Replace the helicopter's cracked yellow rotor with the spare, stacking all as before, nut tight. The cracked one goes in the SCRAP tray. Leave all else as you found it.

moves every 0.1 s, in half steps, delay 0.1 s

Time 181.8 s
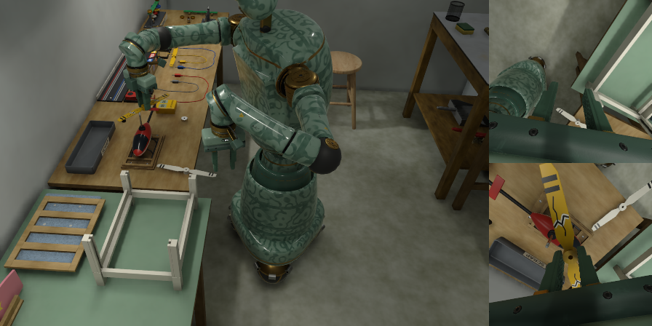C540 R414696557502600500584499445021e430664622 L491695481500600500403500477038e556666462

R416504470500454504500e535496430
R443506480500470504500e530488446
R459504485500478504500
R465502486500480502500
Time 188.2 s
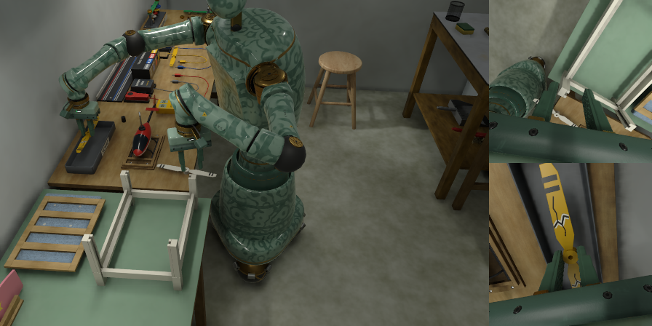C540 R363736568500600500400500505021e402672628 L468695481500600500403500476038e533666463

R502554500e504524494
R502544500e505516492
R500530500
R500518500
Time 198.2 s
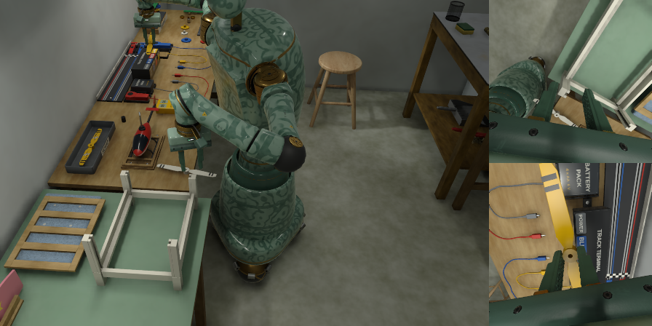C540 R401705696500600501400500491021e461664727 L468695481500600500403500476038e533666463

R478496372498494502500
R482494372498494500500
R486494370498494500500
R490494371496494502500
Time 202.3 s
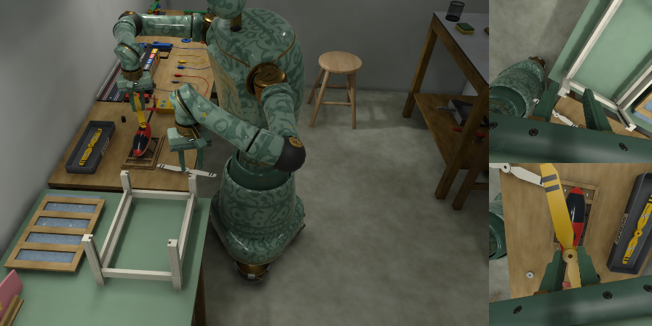C540 R414705567500600500405500468021e400656638 L468695481500600500403500476038e533666463

R500502500
hold
hold
R502504502
R502510502
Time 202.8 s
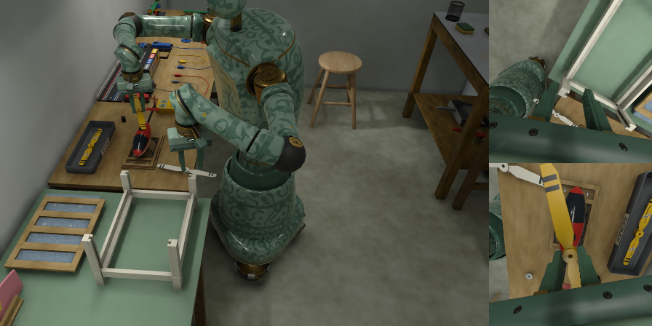C540 R413705567500600500405500468021e400657638 L468695481500600500403500476038e533666463

R502512500
R502510500
R500506500
R498504500
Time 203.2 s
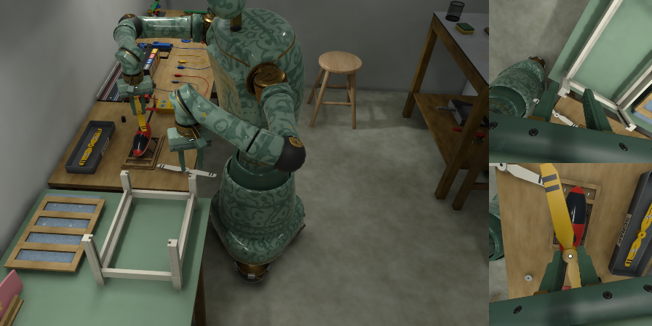C540 R414708567500600500405500468021e400659638 L468695481500600500403500476038e533666463

R500502500
R504500502
R504500502
R500500500
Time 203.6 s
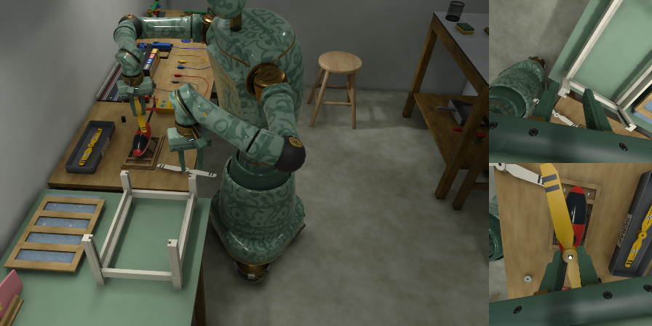C540 R414709567500600500405500468021e400659638 L468695481500600500403500476038e533666463

hold
R500500500
hold
hold
R500516500
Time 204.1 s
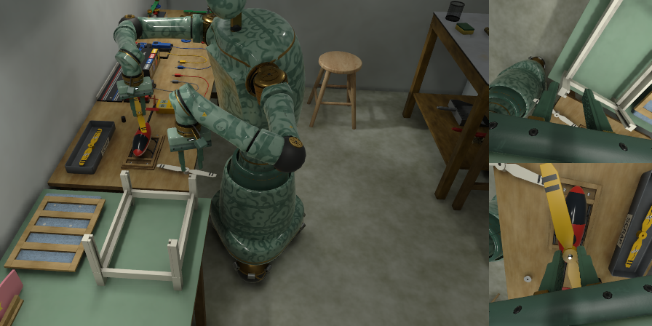C540 R413709567500600500405500468021e400659638 L468695481500600500403500476038e533666463

R500534500
R502540502
R500538502
R500530500
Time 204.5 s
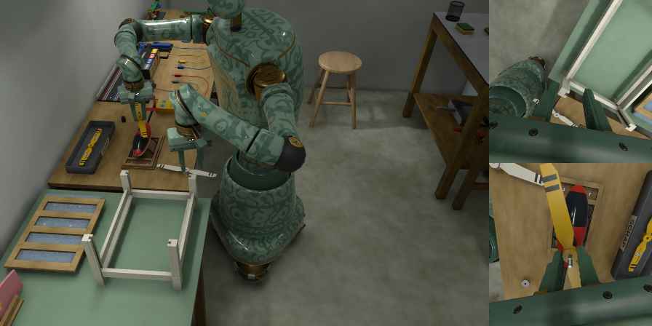C540 R413716567500600500405500468021e400665638 L468695481500600500403500476038e533666463

R502520500
R502510500
hold
hold
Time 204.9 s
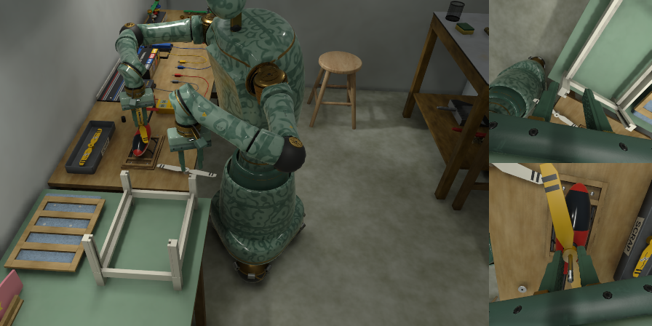C540 R414720567500600500405500468021e400667638 L468695481500600500403500476038e533666463

R500500502500500500517
hold
hold
hold
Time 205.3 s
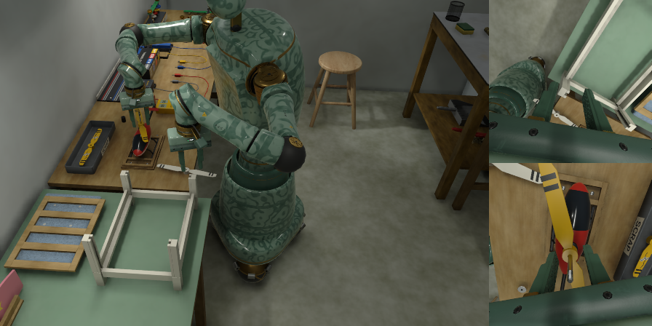C540 R413720567500600500405500468038e400667638 L468695481500600500403500476038e533666463

R500486500
R500462500
R502438500
R502422500
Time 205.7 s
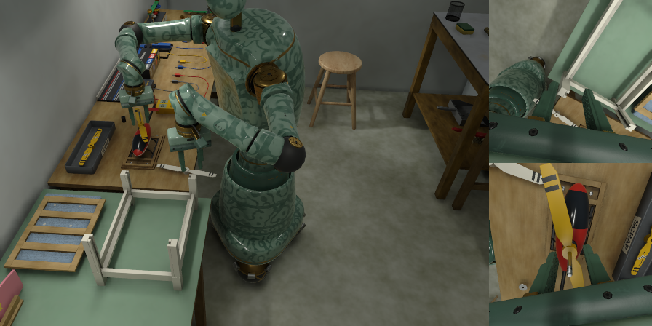C540 R413714567500600500405500468038e400661638 L468695481500600500403500476038e533666463

R497424508e504452506
R490438521
R475460542500504500500
R456484569500506500500
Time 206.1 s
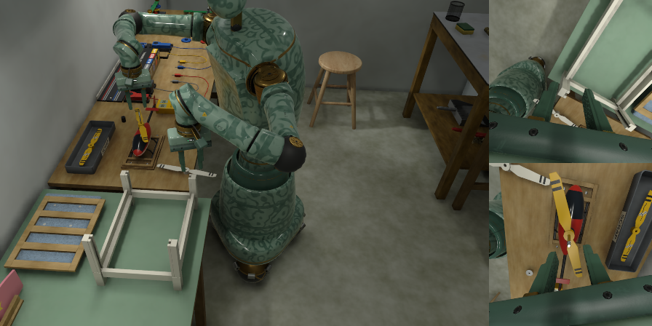C540 R412699570500600500405500468038e400652643 L468695481500600500403500476038e533666463

R443496590500506500500
R436500603500508500500
R433504607502510500500
R431514607502508500500
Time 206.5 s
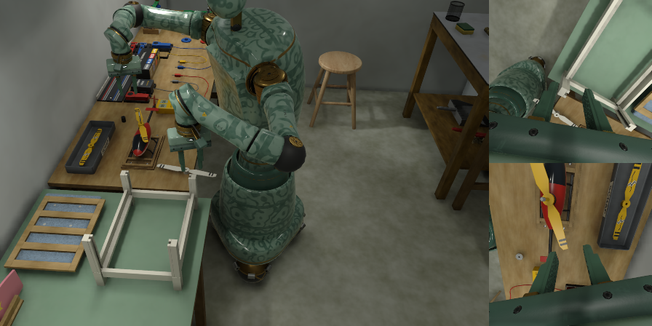C540 R399699591500600499403500474038e401654665 L468695481500600500403500476038e533666463

R438532597502508500500e518538582
R452552578
R466572553502504502500
R479584530500504502500
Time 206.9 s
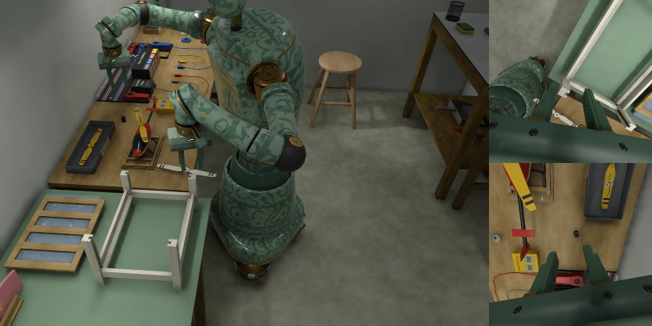C540 R386708610500600500402500479038e404664680 L468695481500600500403500475038e533666463

R491590515500502500500
R498592506
R500582502
R500562500
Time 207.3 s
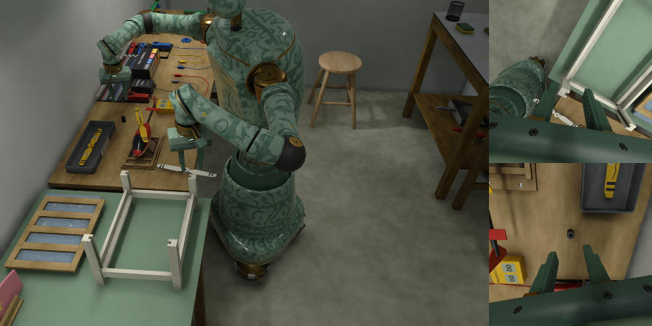C540 R384728613500600500402501480038e406675682 L468695481500600500403500476038e533666463

R500540500
R502516500
hold
hold
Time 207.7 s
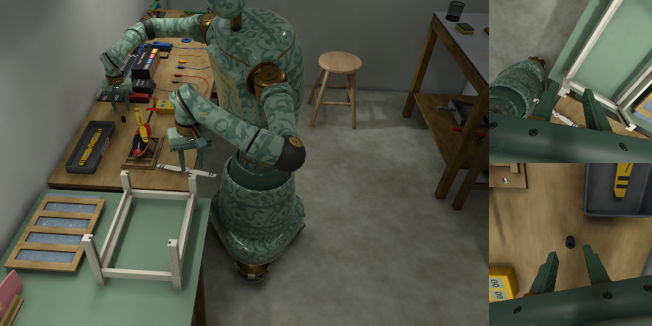C540 R384735613500600500402500480038e406678682 L468695481500600500403500476038e533666463

R500498500
R500508500
R500526498
R500538498
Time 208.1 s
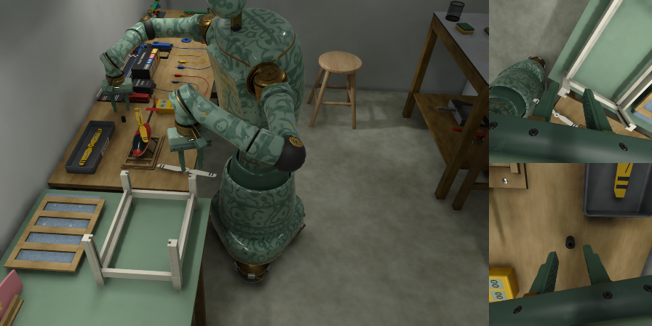C540 R384737613500600500402500480038e407679682 L468695481500600500403500476038e533666463

R500538500
R502530500
R502522500
R500514500
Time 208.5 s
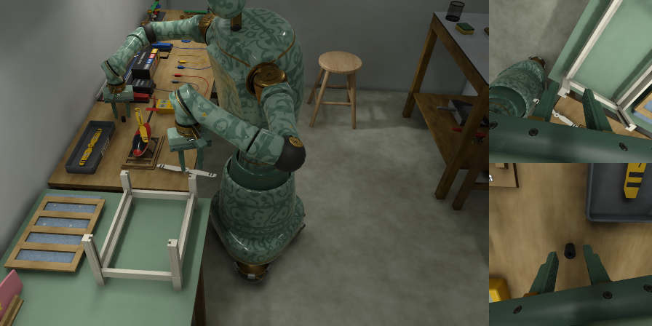C540 R384744613500600500402500480038e407683681 L468695481500600500403500476038e533666463

hold
hold
R502498500500500500474
hold
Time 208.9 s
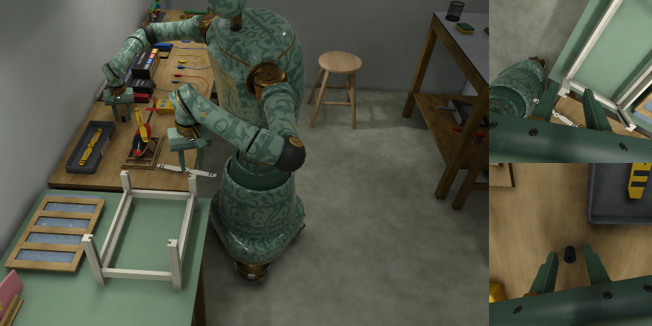C540 R384746613500600500402500480038e407683681 L468695481500600500403500476038e533666463

hold
hold
hold
hold
R500474502
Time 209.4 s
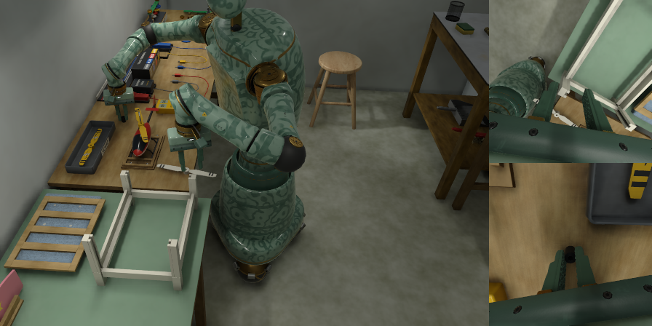C540 R384746613500600500402500480015e407683681 L468695481500600500403500476038e533666463

R500444502
R502418500
R502402500
R502394500
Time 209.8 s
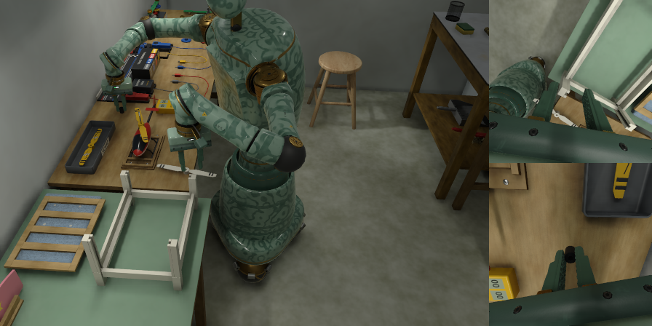C540 R384729613500600500402500480015e406675682 L468695481500600500403500476038e533666463

R502392500
R504394494
R511398483500498500500
R527420458500496500500
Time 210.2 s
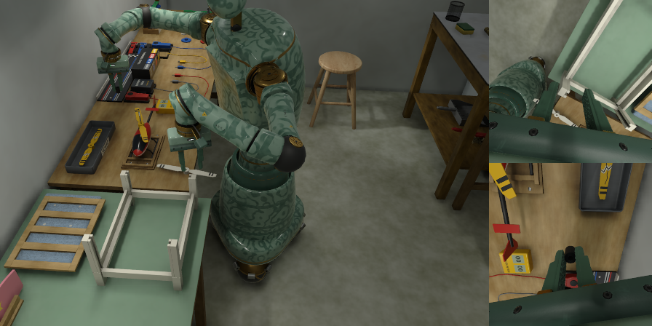C540 R385706611500600499402500480015e404662680 L468695481500600500403500476038e533666463

R545448433502494500500
R559474410500494500500
R566490397500492500500
R571498391498490498500
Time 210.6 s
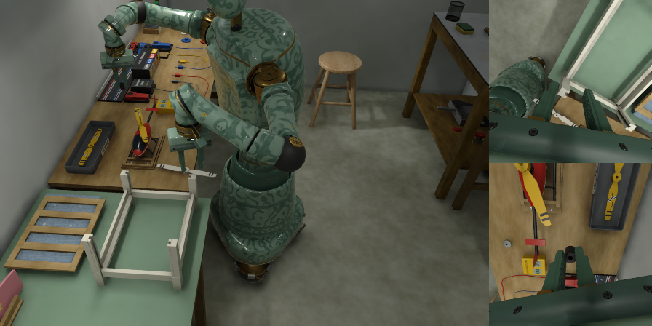C540 R397698593499600501403500475015e400654663 L468695481500600500403500476038e533666463

R571500393498492498500e492496395
R564500403498492500500
R555502418498494500500
R536512447498496500500
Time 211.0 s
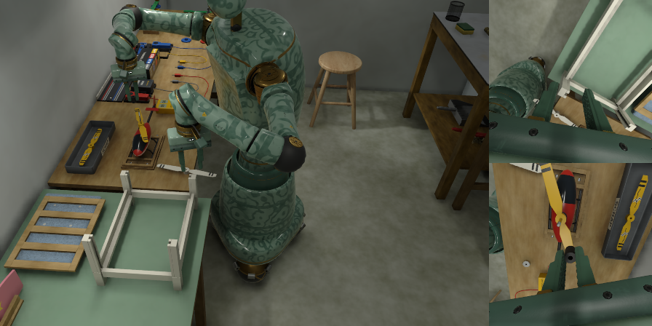C540 R411699571500600501405500469015e400652641 L468695481500600500403500476038e533666463

R518520471
R507516489
hold
hold
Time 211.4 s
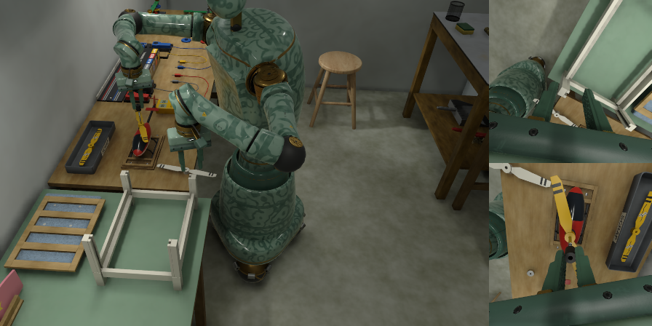C540 R413702567500600500405500468015e400654638 L468695481500600500403500476038e533666463

hold
R500506500
R502510498
R502510498
R500510500
